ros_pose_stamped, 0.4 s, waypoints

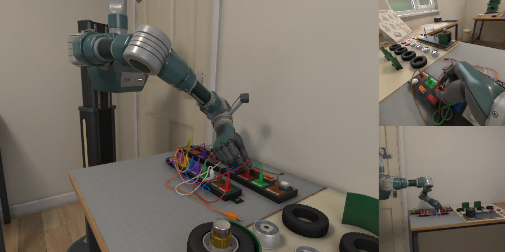R 631 -89 50, 68 -6 -73, -2 -100 7, 6, tips 15 31 124, 15 62 125, 7 44 74, -10 41 64, -22 39 57. Base. Camera 810 -709 293, -50 84 -21, 86 51 3
pose: {position: {x: 0.6308, y: -0.0892, z: 0.0499}, orientation: {x: 0.929, y: 0.004, z: 0.368, w: 0.036}}
gripper: {position: 0.0063}
thumb: {thumb_x: 0.0150, thumb_y: 0.0315, thumb_z: 0.1243}
index: {index_x: 0.0155, index_y: 0.0619, index_z: 0.1250}
middle: {middle_x: 0.0065, middle_y: 0.0437, middle_z: 0.0736}
ring: {ring_x: -0.0100, ring_y: 0.0405, ring_z: 0.0641}
little: {little_x: -0.0218, little_y: 0.0394, little_z: 0.0567}
base: {forward: 0.0000, left: 0.0000, turn_left: 0.000}

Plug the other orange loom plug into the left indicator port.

pose: {position: {x: 0.6291, y: -0.0902, z: 0.0519}, orientation: {x: 0.928, y: 0.004, z: 0.371, w: 0.035}}
gripper: {position: 0.0082}
thumb: {thumb_x: 0.0151, thumb_y: 0.0307, thumb_z: 0.1244}
index: {index_x: 0.0153, index_y: 0.0631, index_z: 0.1251}
middle: {middle_x: 0.0065, middle_y: 0.0435, middle_z: 0.0738}
ring: {ring_x: -0.0100, ring_y: 0.0404, ring_z: 0.0659}
little: {little_x: -0.0217, little_y: 0.0397, little_z: 0.0584}
